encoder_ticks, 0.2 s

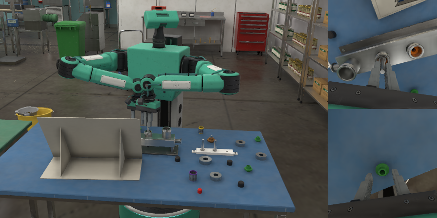R joints 96 16 -108 134 -98 75 -61, 311 -17 895, 0 0 -100, 0 -100 0, 42. L joints 96 38 -94 115 94 -88 66, 508 129 980, 0 0 -100, -17 -98 0, 11. Torso joints 612. Base. Camera 1953 748 1634, -88 -33 -34, -36 93 2
3136,2229,824,3576,936,2898,1350,42,3137,2484,980,3353,3112,1049,2800,11,612,0,0,2048

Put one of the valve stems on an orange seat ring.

3136,2229,824,3576,935,2898,1350,42,3129,2484,976,3353,3103,1055,2802,0,612,0,0,2048
